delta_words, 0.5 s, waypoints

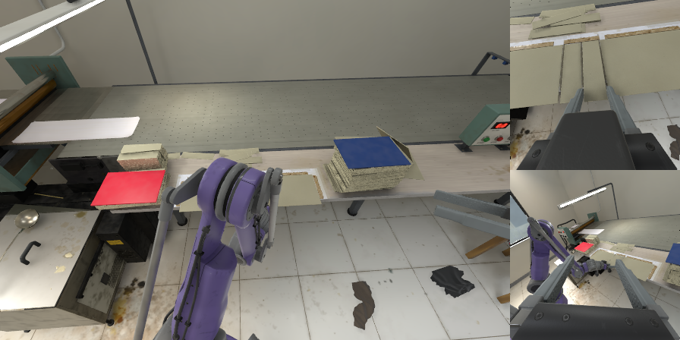R 346 338 231, -79 23 57, 61 41 68, 80. L 10 781 529, -2 68 73, 100 0 3, 45. Camera 803, 0 73 68, 100 0 0

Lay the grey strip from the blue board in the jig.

R right 0 L down 3 tipaway 0 open 18
